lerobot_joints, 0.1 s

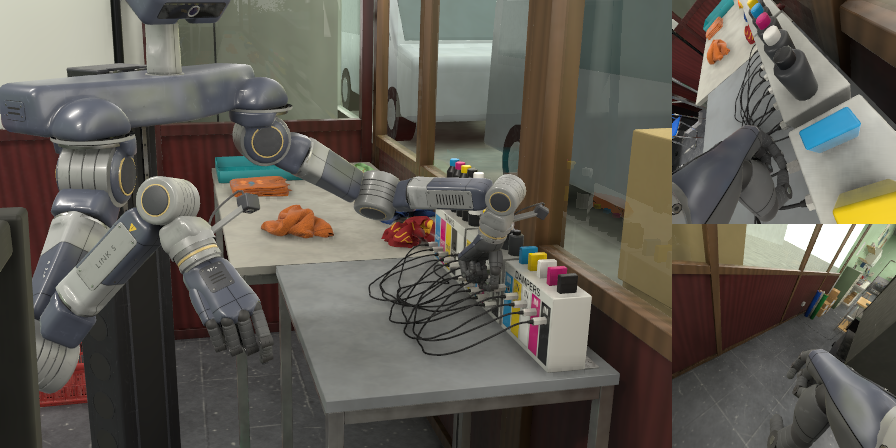R joints 65 45 -56 125 35 -102 50, 447 -269 234, 11 24 -97, 91 -42 0, 36, tips 15 12 111, 15 82 113, 7 44 74, -10 40 66, -21 39 60. L joints 52 63 -63 59 39 -114 138, 487 460 93, 19 -18 -97, 78 -56 26, 0, tips 15 -38 106, 19 -52 108, 7 -45 64, -11 -43 57, -22 -42 52. Torso joints 606. Base. Camera 1071 -1014 692, -53 80 -28, 83 55 0
{"right_j1.pos": 64.7, "right_j2.pos": 44.8, "right_j3.pos": -56.2, "right_j4.pos": 124.6, "right_j5.pos": 34.7, "right_j6.pos": -102.2, "right_j7.pos": 49.6, "right_grip.pos": 37, "right_thumb_x.pos": 15.1, "right_thumb_y.pos": 11.7, "right_thumb_z.pos": 111.5, "right_index_x.pos": 14.7, "right_index_y.pos": 81.7, "right_index_z.pos": 112.9, "right_middle_x.pos": 6.5, "right_middle_y.pos": 43.5, "right_middle_z.pos": 74.3, "right_ring_x.pos": -9.7, "right_ring_y.pos": 40.0, "right_ring_z.pos": 66.4, "right_little_x.pos": -20.9, "right_little_y.pos": 39.4, "right_little_z.pos": 59.8, "left_j1.pos": 51.7, "left_j2.pos": 62.6, "left_j3.pos": -62.8, "left_j4.pos": 58.5, "left_j5.pos": 39.5, "left_j6.pos": -114.1, "left_j7.pos": 137.9, "left_grip.pos": 0, "left_thumb_x.pos": 15.2, "left_thumb_y.pos": -38.4, "left_thumb_z.pos": 106.3, "left_index_x.pos": 19.0, "left_index_y.pos": -52.3, "left_index_z.pos": 108.1, "left_middle_x.pos": 6.8, "left_middle_y.pos": -45.0, "left_middle_z.pos": 63.8, "left_ring_x.pos": -10.5, "left_ring_y.pos": -42.5, "left_ring_z.pos": 56.7, "left_little_x.pos": -22.1, "left_little_y.pos": -41.5, "left_little_z.pos": 52.0, "t1.pos": 606.1, "forward.pos": 0.0, "left.pos": 0.0, "turn_left.pos": 0.0}

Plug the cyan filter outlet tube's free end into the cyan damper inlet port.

{"right_j1.pos": 64.4, "right_j2.pos": 44.9, "right_j3.pos": -56.3, "right_j4.pos": 124.4, "right_j5.pos": 34.6, "right_j6.pos": -102.1, "right_j7.pos": 49.7, "right_grip.pos": 38, "right_thumb_x.pos": 15.1, "right_thumb_y.pos": 12.0, "right_thumb_z.pos": 111.5, "right_index_x.pos": 14.6, "right_index_y.pos": 81.9, "right_index_z.pos": 113.0, "right_middle_x.pos": 6.4, "right_middle_y.pos": 43.4, "right_middle_z.pos": 73.7, "right_ring_x.pos": -9.7, "right_ring_y.pos": 40.0, "right_ring_z.pos": 66.4, "right_little_x.pos": -21.2, "right_little_y.pos": 39.4, "right_little_z.pos": 59.5, "left_j1.pos": 51.5, "left_j2.pos": 62.8, "left_j3.pos": -62.7, "left_j4.pos": 58.1, "left_j5.pos": 38.7, "left_j6.pos": -113.0, "left_j7.pos": 138.4, "left_grip.pos": 0, "left_thumb_x.pos": 20.1, "left_thumb_y.pos": -56.5, "left_thumb_z.pos": 94.8, "left_index_x.pos": 23.0, "left_index_y.pos": -36.3, "left_index_z.pos": 96.1, "left_middle_x.pos": 6.8, "left_middle_y.pos": -45.0, "left_middle_z.pos": 63.2, "left_ring_x.pos": -10.7, "left_ring_y.pos": -42.7, "left_ring_z.pos": 56.4, "left_little_x.pos": -21.9, "left_little_y.pos": -41.5, "left_little_z.pos": 51.5, "t1.pos": 606.2, "forward.pos": 0.0, "left.pos": 0.1, "turn_left.pos": 0.0}
